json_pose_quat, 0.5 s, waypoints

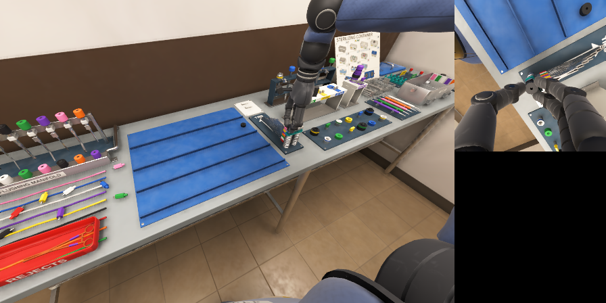R 626 -404 122, 0 0 -100, 94 -34 0, 13, tips 0 -19 177, 15 17 178, -15 16 178. Base. Head -14 44. Camera 134 -27 537, 69 -17 -70, -24 -97 0
{"arm": {"position": [0.626, -0.404, 0.122], "rotation": [0.001, 0.820, 0.573, 0.001], "gripper": 0.013, "thumb": [0.000, -0.019, 0.177], "index": [0.015, 0.017, 0.178], "middle": [-0.015, 0.016, 0.178]}, "base": [0.000, 0.000, 0.000], "head": [-0.246, 0.770]}

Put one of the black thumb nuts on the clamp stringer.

{"arm": {"position": [0.626, -0.403, 0.120], "rotation": [0.000, 0.805, 0.593, 0.001], "gripper": 0.015, "thumb": [0.000, -0.021, 0.177], "index": [0.015, 0.018, 0.178], "middle": [-0.015, 0.018, 0.178]}, "head": [-0.244, 0.771]}
